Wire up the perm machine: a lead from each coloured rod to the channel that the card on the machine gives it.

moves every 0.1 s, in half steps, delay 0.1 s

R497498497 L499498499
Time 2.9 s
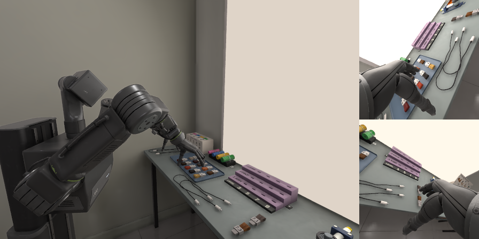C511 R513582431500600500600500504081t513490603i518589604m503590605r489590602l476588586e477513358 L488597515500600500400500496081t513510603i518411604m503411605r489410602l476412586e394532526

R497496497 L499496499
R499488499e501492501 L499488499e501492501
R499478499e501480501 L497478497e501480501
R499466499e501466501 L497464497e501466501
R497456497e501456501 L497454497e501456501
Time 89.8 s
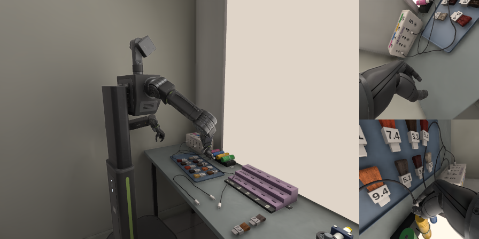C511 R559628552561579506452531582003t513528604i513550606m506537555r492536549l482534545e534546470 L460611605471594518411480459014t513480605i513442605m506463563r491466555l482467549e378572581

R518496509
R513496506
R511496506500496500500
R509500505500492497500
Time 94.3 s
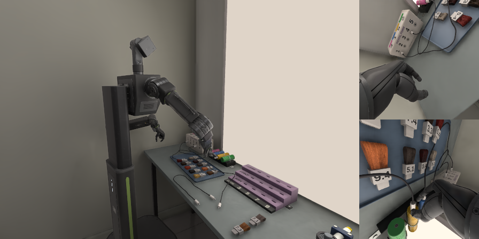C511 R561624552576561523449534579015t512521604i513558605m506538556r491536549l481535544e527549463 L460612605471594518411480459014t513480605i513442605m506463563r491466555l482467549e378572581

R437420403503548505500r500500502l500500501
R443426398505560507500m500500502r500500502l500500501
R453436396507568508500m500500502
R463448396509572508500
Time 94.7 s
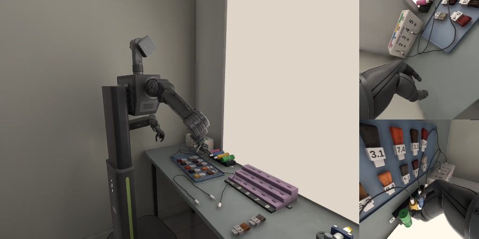C511 R551612536577564506467531589015t512520604i513559605m505537561r491535553l482534547e520541448 L460611605471594518411480459014t513480605i513442605m506463563r491466555l482467549e378572581

R470458397511576506500l500500501
R475468398511578506500r500499501l500500501
R477474397509578505500
R483480397510578503500
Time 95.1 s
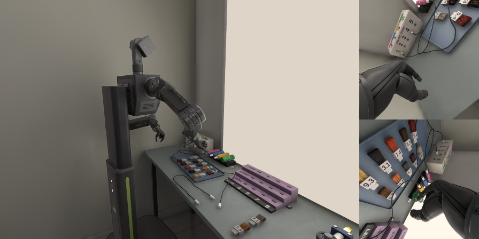C511 R545604518570568478506525597015t512520604i513559605m505537562r492534555l482533549e515532439 L460611605471594518411480459014t513480605i513442605m506463563r491466555l482467549e378572581

R487486398512580502500l501500501
R490492397512580502500e494466485
R494498398511580499500
R499502396511580499500
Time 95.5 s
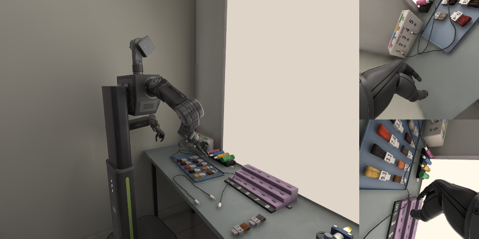C511 R542602500553572455547519586015t512520604i513559605m505537562r492534555l482533550e513525435 L460611605471594518411480459014t513480605i513442605m506463563r491466555l482467549e378572581

R500506398511580496500
R503512397511580496500e452502477
R506518397511580493500e407532469
R508524394509580492500e367560470
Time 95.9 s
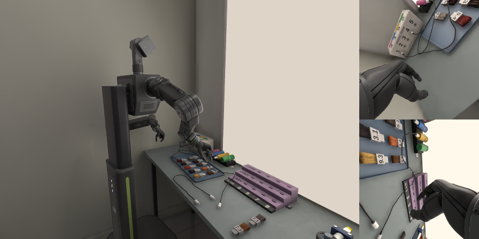C511 R542603482529576442581513557015t512520604i513559605m505537562r492534555l482533550e510522433 L460611605471594518411480459014t513480605i513442605m506463563r491466555l482467549e378572581

R509528392509580492500e349580484
R511538391508580491500e350596508
R515548392508578491500e364608535
R517562396506576489500e386618560
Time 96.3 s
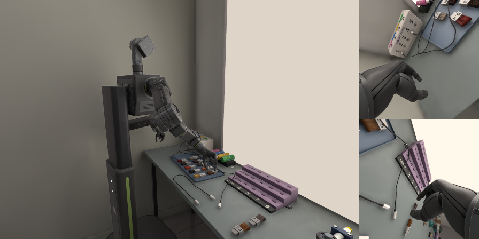C511 R543607464504579439599507516015t512520604i513559605m505537562r492534555l482533550e488533429 L460611605471594518411480459014t513480605i513442605m506463563r491466555l482467549e378573581

R520574401506570489500e412622581
R519580415505558491500e448608584
R518578433502542494500
R513566454501526496500
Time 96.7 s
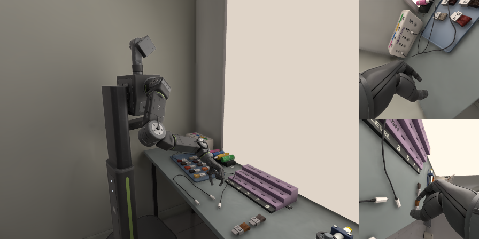C511 R546618447484581444597501475015t512520604i513559605m505537562r492534555l482533550e472552440 L460611605471594518411480459014t513480605i513442605m506463563r491466555l482467549e378572581

R511550473500514497500
R507530485
R502514494
hold
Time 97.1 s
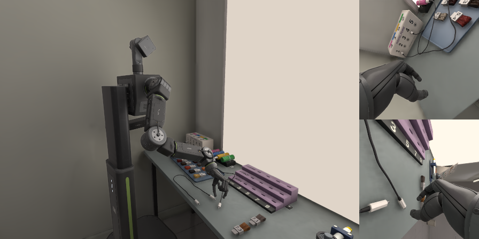C511 R549628441479582447593500463015t512520604i513559605m505537562r492534555l482533550e473558446 L460611605471594518411480459014t513480605i513442605m506463563r491466555l482467549e378572581

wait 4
R500500503
hold
hold
hold
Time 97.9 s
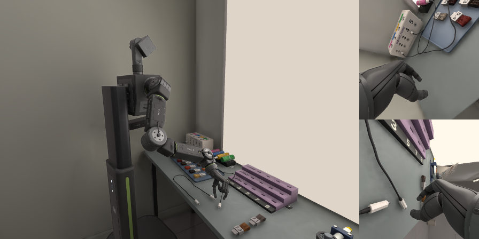C511 R549629441479582447593500463015t512520604i513559605m505537562r492534555l482533550e473559447 L460611605471594518411480459014t513480605i513442605m506463563r491466555l482467549e378572581

R500516503500502500500
R501532506
R502546507500504500500
R501548506t500503500i500497500
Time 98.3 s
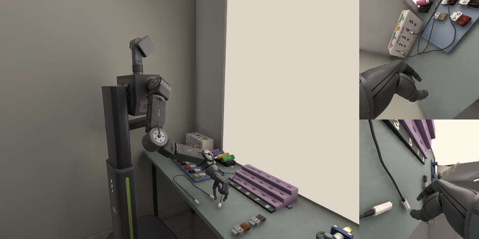C511 R549632441479582447593500462015t512520604i513559605m505537562r492534555l482533550e474560448 L460611605471594518411480459014t513480605i513442605m506463563r491466555l482467549e378572581

R499540504t500505500i500495500
R500528503t500505500i500495500
R499514502t500504500i500494500
Rt500504500i500494500
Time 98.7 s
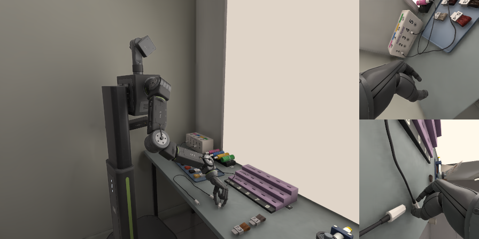C511 R549639442478582447592500461008t512525604i513554605m505537562r492534555l482533550e476563452 L460611605471594518411480459014t513480605i513442605m506463563r491466555l482467549e378572581

Rt501504500i501494500
Rt500505500i501493500
Rt500505500i501491499
Rt500502499i501494498
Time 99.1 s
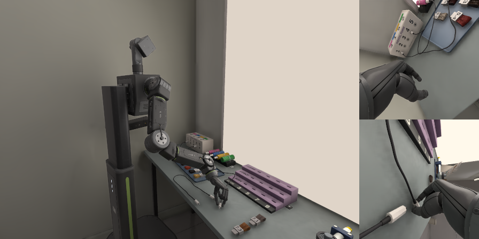C511 R549638442479582447592499462004t512528605i513552607m505537562r492534555l482533550e476563452 L460611605471594518411480459014t513480605i513442605m506463563r491466555l482467549e378572581

Rt501506498i502490497m500500499r500500499l500500499
Rt502511496i503486495m500500497r500500497l500500498
Rt502512496i503484495
Rt502512496i503484494m500500497l500500498
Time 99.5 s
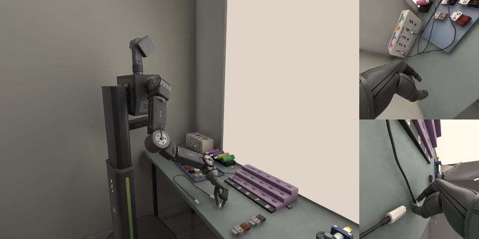C511 R549638442479582447592499461002t513529604i513551606m505537561r492534554l482533548e476563452 L460611605471594518411480459014t513480605i513442605m506463563r491466555l482467549e378572581

Rt501511496m500500497r500500498l500500498
R499498507t501512496i503483494r500500498
R503488518t501513496m500500497r500500498l501501498
R514466540i502483494r500500498
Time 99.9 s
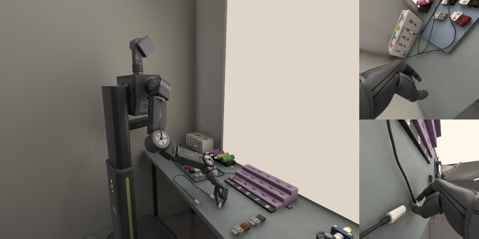C511 R549638442478582447592499461002t513529604i514550606m505537557r492533551l482533546e476563452 L460611605471594518411480459014t513480605i513442605m506463563r491466555l482467549e378572581

R528440564t501512497i500486495m500500498r500500498l500501498e512510514
R538416584500498497500t502508498i499490497m500500498r500500498e499530543
R541402599500498490500t503510497m500500498r500501498l500500498e484550577
R541394605503494477500t503512496i502488496e465558598
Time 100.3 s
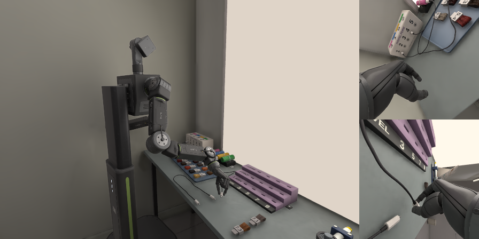C511 R554628453479582447593499462003t512528605i513550606m505537555r492533549l482535544e477565454 L460611605471594518411480459014t513480605i513442605m506463563r491466555l482467549e378572581

R537390604505490458500t502514495i502487495m500501498l500501499e457546589
R534390602507484447500t502514495i503485494r500501499
R531390599508480439500t502515495i503485494
R528390599513476439500e476498504
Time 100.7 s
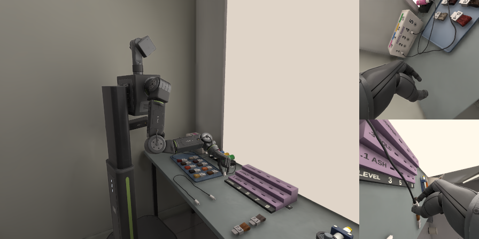C511 R561610471502586449592479467003t513528605i514549606m505538553r492535548l482535543e471573468 L460611606471594518411480459014t513480605i513442605m506463563r491466555l482467549e378573581

R526388598515472440500t501514495r499501499e485494490
R526388598519468444500e490492484
R525388597523464446500e496492486
R523386596526458452500e496494489
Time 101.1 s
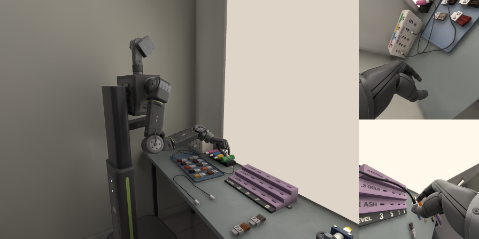C511 R568591488538583461584451478003t513528605i514549606m505538552r491536547l482536543e467573469 L460611605471594518411480459014t513480605i513442605m506463563r491466555l482467549e378573581

R519386595528454456500e499494489
R516386592530450463500e510490478
R514386591531446468500e526484462
R510388590531440474500e543474443
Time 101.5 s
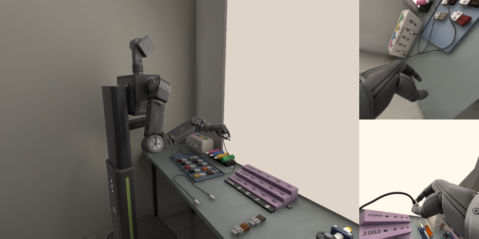C511 R572572504565575487575434490003t513528605i514549606m505538552r491536547l482536543e468572467 L460611605471594518411480459014t513480605i513442605m506463563r491466555l482467549e378572581

R506392589530434478500t503515495e560462428
R500398587528428484500e573446415
R496406584526424487500e584430408
R491416582522422492500
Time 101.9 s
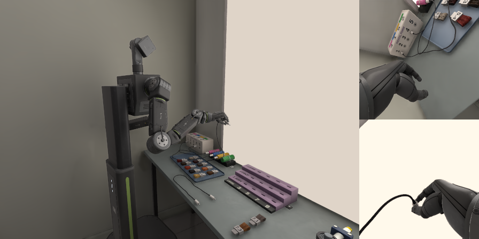C511 R573554520571566525567426505003t513528605i515549606m505538552r491536547l482536543e477567456 L460611605471594518411480459014t513480605i513442605m506463563r491466555l482467549e378572581

R485426580519420495500
R476442578514418498500
R471458577512416502500
R464476576507416501500
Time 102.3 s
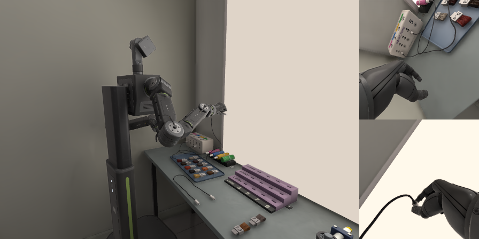C511 R570542535552560560558423526003t513528605i515549606m505538552r491536547l482536543e492552442 L460611605471594518411480459014t513480605i513442605m506463563r491466555l482467549e378572581

R460496578503416500500
R455518579498418499500
R451538581494420495500
R449554577491430492500t504515495
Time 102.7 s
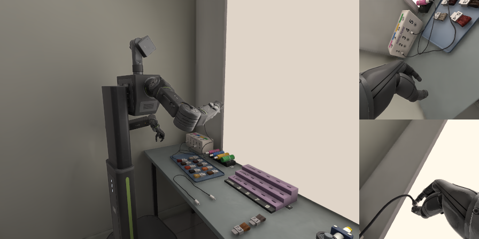C511 R563542549519559578539422549003t513528605i515549606m505538552r491536547l482536543e510533437 L460611605471594518411480459014t513480605i513442605m506463563r491466555l482467549e378572581

R452564569489440488500
R453576565484450485500e571498559
R449590567482454481500
R445604571479458475500
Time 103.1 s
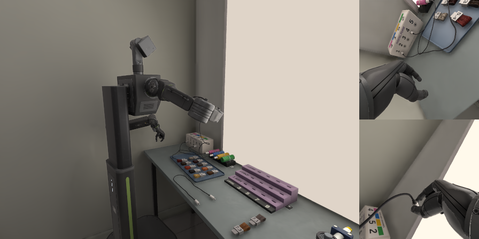C511 R554554561496564577514424564003t514528605i515549606m505538552r491536547l482536543e526527445 L460611605471594518411480459014t513480605i513442605m506463563r491466555l482467549e378572581

R443616577477462468500
R445624579474468462500
R446628577472474455500
R448626574470480451500
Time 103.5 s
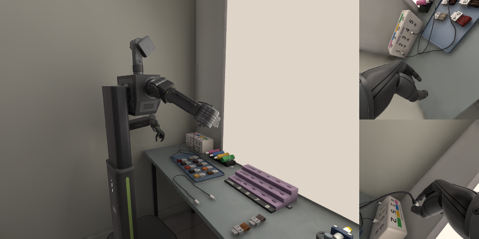C511 R546574574494574567486433573003t515528605i515549606m505538552r491536547l482536543e533535458 L460611605471594518411480459014t513480605i513442605m506463563r491466555l482467549e378572581

R451622571469486449500
R455612566470490451500
R461600558472494455500
R464594551472496455500
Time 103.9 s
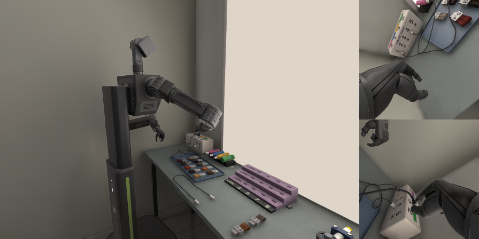C511 R538595586511584553464453581003t515528605i515549606m505538552r491536547l482536543e541538475 L460611605471594518411480459014t513480605i513442605m506463563r491466555l482467549e378572581

R467594548469498455500
R474598546466500452500
R477598545466504452500
R479590542470504458500
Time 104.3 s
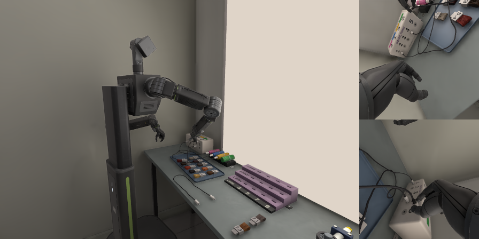C511 R534611595533586540454478586003t515528605i515549606m505538552r491536547l482536543e549530501 L460611605471594518411480459014t513480605i513442605m506463563r491466555l482467549e378572581

R478578537477504468500e466526609
R480562528485504480500e466538565
R482544519490502490500e472538532
R490526510
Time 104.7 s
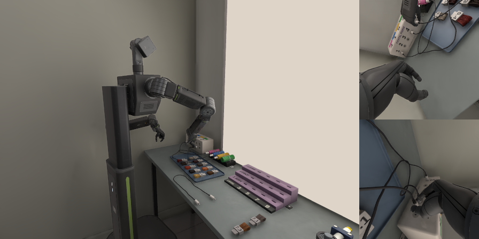C511 R531624601549583528454497589003t515528605i515549606m505538552r491536547l482536543e544533521 L460612606471594518411480459014t513480605i513442605m506463563r491466555l482467549e377573581

R495512503
Rt500511497i500490497
Rt500508498i500493498m500500501l500499500
Ri500493498r500500501l500499501
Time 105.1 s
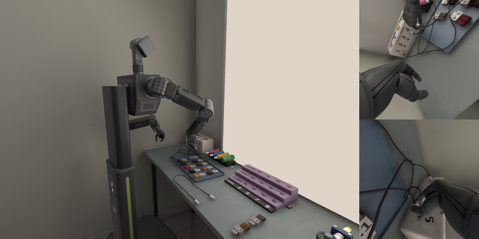C511 R531627602550582527454499589003t515528605i514550606m505538552r491536547l482536543e542536523 L460611606471594518411480459014t513480605i513442605m506463563r491466555l482467549e377572581

Rm500499502r500500502
hold
hold
hold
R498498496
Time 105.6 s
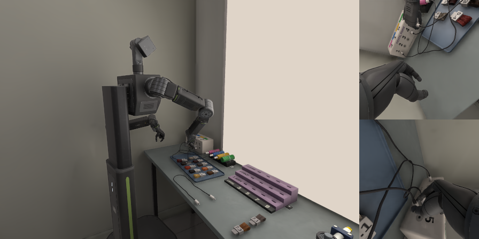C511 R531627602550582527454499589003t514528605i513550606m505537554r491536549l481535544e542536523 L460611606471594518411480459014t513480605i513442605m506463563r491466555l482467549e377572581

hold
hold
hold
R509502505500498500500t499508498m500500501l501500501
R521506509500494500500
